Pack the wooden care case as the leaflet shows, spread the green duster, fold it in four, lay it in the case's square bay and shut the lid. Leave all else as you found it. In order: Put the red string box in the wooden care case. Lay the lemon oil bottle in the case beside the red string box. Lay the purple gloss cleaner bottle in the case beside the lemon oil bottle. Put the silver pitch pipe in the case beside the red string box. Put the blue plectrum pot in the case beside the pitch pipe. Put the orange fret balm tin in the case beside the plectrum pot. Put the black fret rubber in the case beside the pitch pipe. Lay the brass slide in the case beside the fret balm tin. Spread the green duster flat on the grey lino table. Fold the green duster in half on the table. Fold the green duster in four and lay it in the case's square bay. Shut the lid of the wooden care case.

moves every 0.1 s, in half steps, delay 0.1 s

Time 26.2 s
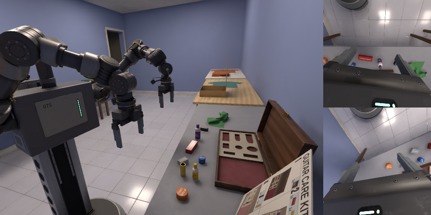C518 R467577393500600500554500584110e400487382 L505576495500600500554500584110e464492541

hold
R500496500 L500496500
R500490500e500490500 L500490500e500490500
R500478500e500478500 L500478500e500478500
R498468500e500466500 L498468500e502466500
R498458500e500458500 L498458500e500460500
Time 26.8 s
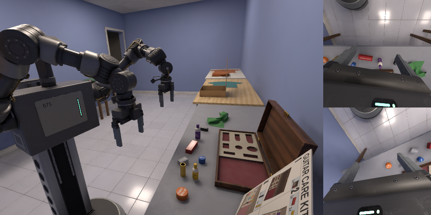C518 R467574393500600500554500584110e400484383 L505573495500600500554500584110e464488541

R498450500e498452500 L498448500e498452500
R500442500e498448502 L500442500e496448498
R500444500e498450502 L500444500e498448498
R500448500e500452500 L500450500e500452498
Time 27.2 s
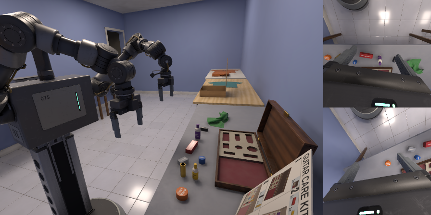C518 R467564393500600500554500584110e400474383 L505563495500600500554500584110e463478541

R500454500e500454500 L500452498e500454500
R500454500e500454500 L500454498e500454500
R500452498e500452500 L500452500e500452500
R498450500e500452500 L498452500e500452500
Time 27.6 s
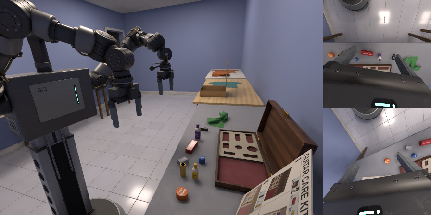C518 R467554393500600500554500584110e400465383 L505554495500600500554500584110e463469541

R498454500e500452500 L498452500e500452500
R498454500e500454500 L498452500e500452500
R500456500e500454500 L500456500e500454500
R500454500e500454500 L500454500e500454500
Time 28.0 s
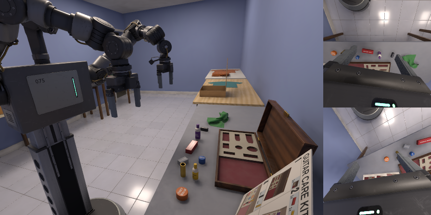C518 R467545393500600500554500584110e400456383 L505545495500600500554500584110e463460541

R500454500e500454500 L500454500e500456500
R500452498e500454500 L500452500e500454500
R500454500e500454500 L498454500e500454500
R498454500e500454500 L498454500e500454500
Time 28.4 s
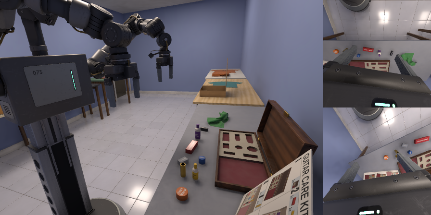C518 R467536392500600500554500584110e399447383 L505536495500600500554500584110e463451541

R498454500e500454500 L500454498e500454500
R500456500e500456498 L500456498e502456500
R500454500e500454500 L500454500e500454500
R500456500e500454500 L500456500e500454500
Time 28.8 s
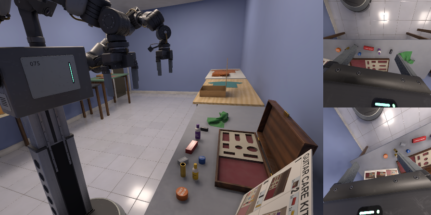C518 R467527393500600500554500584110e400438383 L505527495500600500554500584110e463442541

R500460498e502456500 L500460500e502456500
R498470500e504462496 L498470500e506464502
R500482500e504476498 L500480500e504476502
R500492500 L500492500
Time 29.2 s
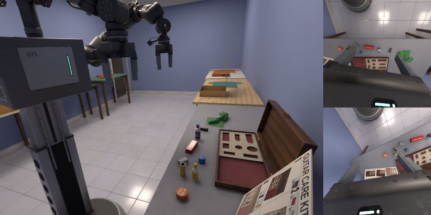C518 R467520393500600500554500584110e400430382 L505520495500600500554500584110e464435541

hold
hold
hold
hold
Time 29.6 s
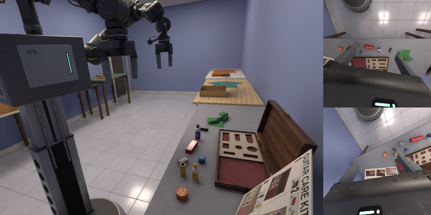C518 R467520393500600500554500584110e400430383 L505519495500600500554500584110e464435541

Re502504492
Re506510484
Re510514478
Re510514480
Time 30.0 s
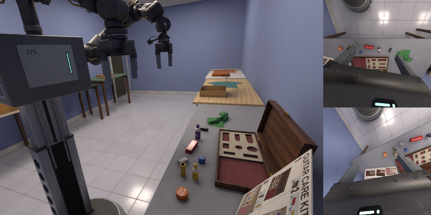C518 R467520393500600500554500584110e401432380 L505519495500600500554500584110e464435541

hold
hold
hold
hold
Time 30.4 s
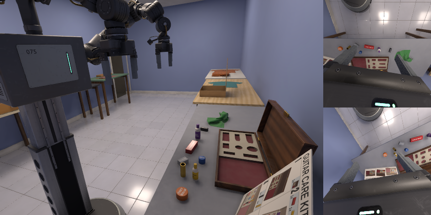C518 R467520392500600500554500584110e402433378 L505519495500600500554500584110e464435541

B500500502
B500500508
B500500518
B500500528
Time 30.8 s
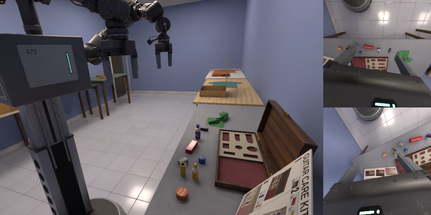C518 R468520395500600500553500585110e404433380 L504519498500600500552500585110e462435543

B500500536
R500498506 L498500506 B500500544
B500500552
B500500560
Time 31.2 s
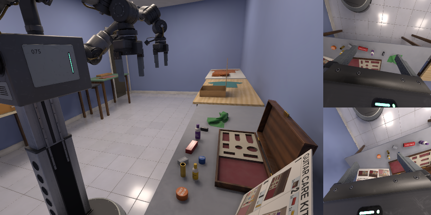C518 R475520410500600500542500591110e413433387 L498519517500600500541500591110e451435557

L500498502 B500500565
R500500502 B500500571
L498498502 B500500576
B500500581
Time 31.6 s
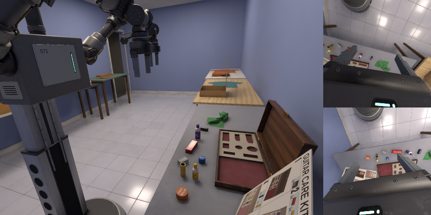C518 R482520436500600500523500597110e425433401 L483519545500600500522500597110e429435574

B500500583
B500500585
B500500587
R498498498 B500500588
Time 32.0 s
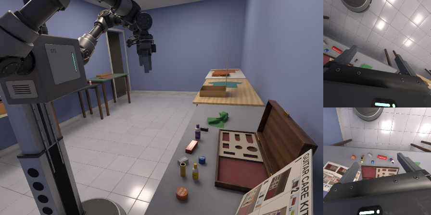C518 R483520468500600500499500600110e437433420 L458519574500600499498500600110e398435589

B500500587
L498500500 B500500584
B500500582
B500500578
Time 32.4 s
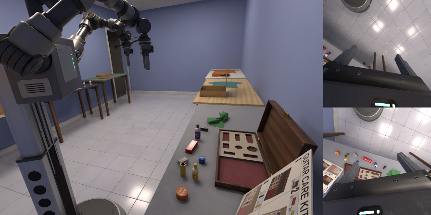C518 R476520500500600500474500597110e443433442 L426519597500600499474501597110e364435597

B500500573
B500500568
B500500562
L502498498 B500500555
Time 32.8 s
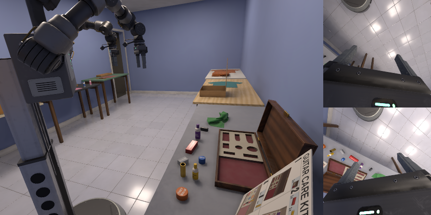C518 R466520523500600500456500590110e444433460 L397519609500600499456501590110e336435596

B500500548
R502500496 B500500540
B500500530
L504500496 B500500522
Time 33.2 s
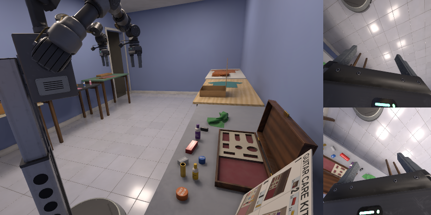C518 R457520536500600500446500584110e443433471 L378519613500600499445501584110e320435594

B500500513
R504500496 L506498498 B502500505
B509500500
L504500500 B520500499
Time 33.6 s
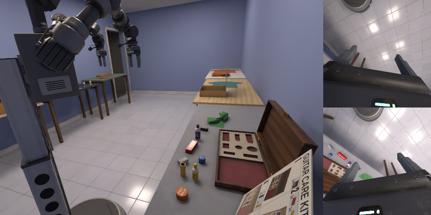C518 R456519538500600500444500583110e444433473 L376519614500600500443500582110e318435593

B532500499
B543500499
B552500499
B559500499
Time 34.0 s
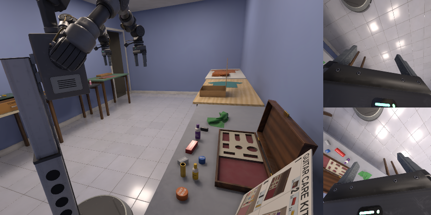C518 R470520548500600500444500583110e458433482 L390519623500600500443500582110e332435603

B564500499
B568500499
B568500500
B565500500
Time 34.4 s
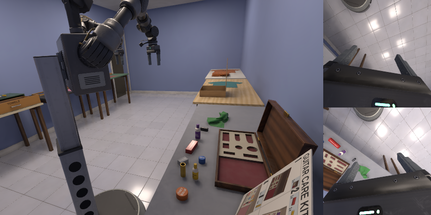C518 R493520563500600500444500583110e480433497 L413519638500600500444500583110e355435618

B562500499
B556500499
R496498498 B547500500
B536500500
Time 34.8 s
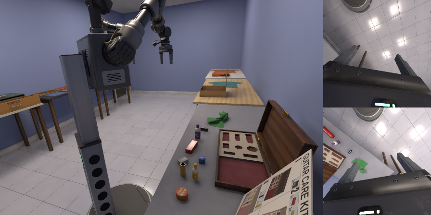C518 R513520577500600500444500583110e500433510 L433520652500600499444500583110e375435631

B524500500
B512500500
B507500496
B511500485
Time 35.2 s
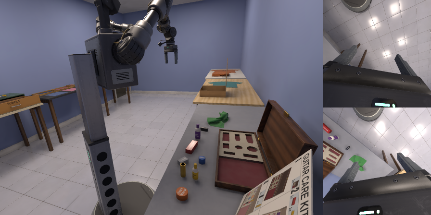C518 R518520580500600500444500583110e506433514 L439519656500600499444500583110e381435635

B522499472
R512504502 L512502502 B533499458
R522508504 B543498447
B551497437
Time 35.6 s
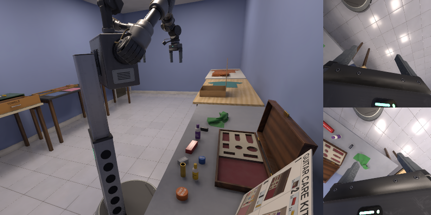C518 R536519574501600500454500589110e517433510 L465519658501600500453501588110e406435644

L512500498 B557496428
R502500494 B560496425
B562495422
B563495422
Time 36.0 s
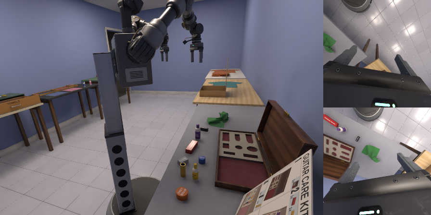C518 R572520557500600500474500596110e539433499 L521519654500600499473501596110e460434654

R500498496 B563495423
B559496429
B553497435
L494498498 B546497444
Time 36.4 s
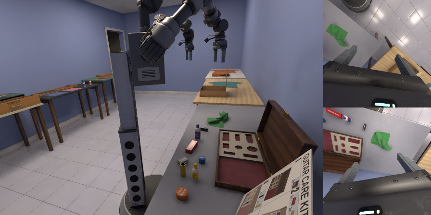C518 R604520534499600500494500600110e558433484 L574520640499600499494500600110e513434652

B537498454
L488496498 B526499467
R488496502 L486496502 B516499481
hold
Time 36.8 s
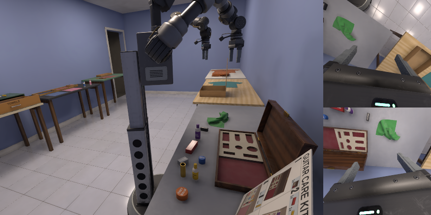C518 R616520520500600500505500600110e566433475 L598519628499600500504500600110e538435647

R490496510 L490498508
hold
hold
hold
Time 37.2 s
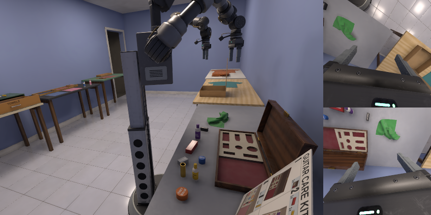C518 R614519522500600500505500600110e566433476 L596519629500600499504501600110e538435647

hold
R504502496 L502500498
hold
hold
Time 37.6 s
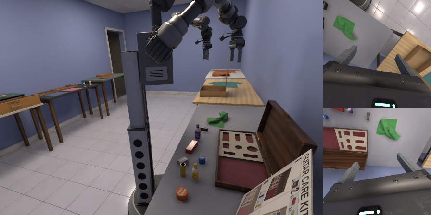C518 R616520520500600500505500600110e566433476 L597519628500600500505500600110e538435647

hold
hold
B500500500
L498500506500498500500
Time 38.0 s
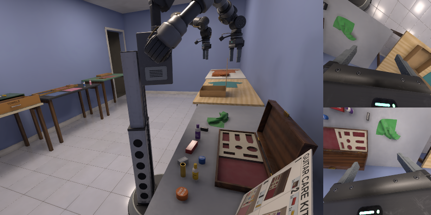C518 R615520520500600500505500600110e566433476 L597519629500600500505500600110e538435647

L488504522498496498500
L476508542496492496500e462514528
L466514556494490494500e446520540
L456524564492486494500e434530549
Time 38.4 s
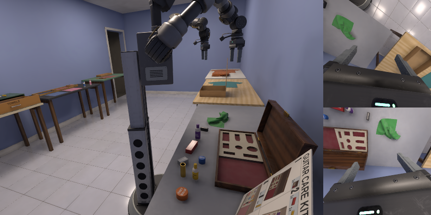C518 R615520520500600500505500600110e566433476 L593521635502600497500503600110e532437652

L451538566490486494500e426544557
L444554560486486494500e422562561
L444568546484488494500e426574561
L448580526480492494500e434586557
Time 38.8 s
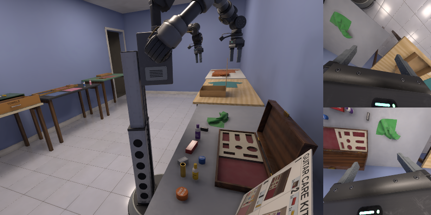C518 R615520520500600500505500600110e566433476 L583530647507599488491512599110e518448664

L454590508480496496500e446598552
L466592488478502496500
L476590470480506498500e480598534
L484582456480508498500e490590526
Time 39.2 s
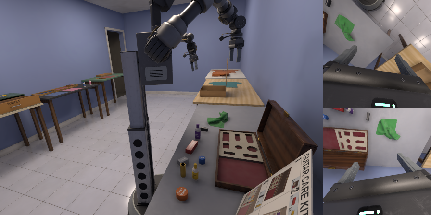C518 R615520521500600500505500600110e566433476 L576548646510596474492527596110e509467673

L492570450484510498500e500582520
L496556452486510498500e504568514
L498542460490510498500e512552506
L500528470e506536506
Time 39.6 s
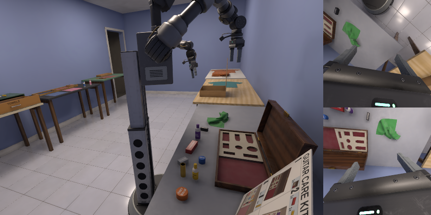C518 R615520520500600500505500600110e566433476 L575560637509593464499536593110e510481676

L500512484498504500500
L500504494498502500500
hold
hold
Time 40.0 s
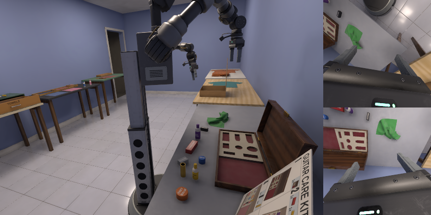C518 R615520520500600500505500600110e566433476 L575562635508592462500538593110e511484676

hold
L500500498
L500504492
L502512482498504500500
L502524468494508498500e512534502
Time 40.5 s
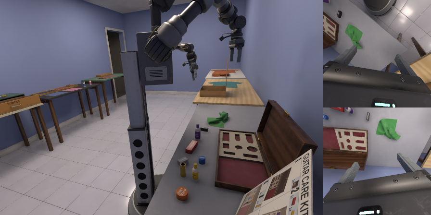C518 R615520520500600500505500600110e566433476 L575563634508592462501538592110e511485676

L504534452490514498500e520548502
L508540436490518496500
L509544422490522496500
Re500500502 L511542406488528494500e554566492
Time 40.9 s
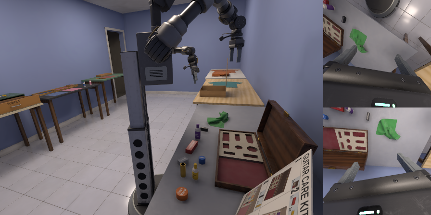C518 R615520521500600500505500600110e566433476 L576570623505589455512544589110e517495676

L513540394490532494500e568562485
L515534386492538492500e584556477
L513528384496542492500e596548469
L511522390498544490500e600534463
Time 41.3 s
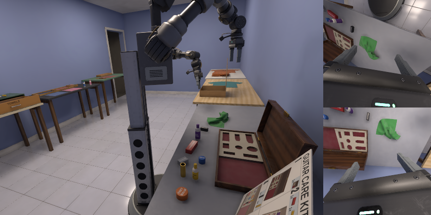C518 R615520521500600500505500600110e566433476 L578577601497586450535548580110e532507672

L509514398502546488500e602512459
L505508412506546486500e596500457
L503504426508544486500e594488453
L502502444510540488500e582480455
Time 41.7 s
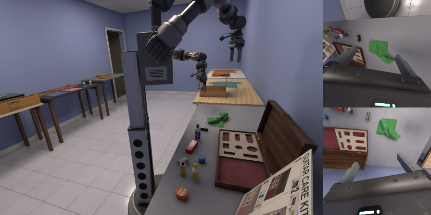C518 R615520520500600500505500600110e566433476 L580580584490588454562541567110e551508664

L504500458512536488500e572476457
L504498470512528490500e558474464
L502498480510522492500e546472470
L502498488506516494500e532480478
